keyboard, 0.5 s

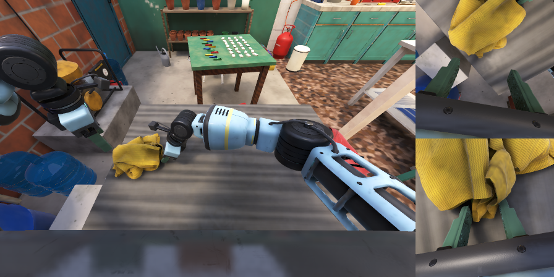R -174 490 297, -50 87 0, -1 -1 100, 40. L -306 315 246, 0 100 0, 65 0 -76, 70. Base. Head 0 52. Camera 508, 0 79 61, 100 0 0

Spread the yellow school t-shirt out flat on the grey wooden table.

R> x20
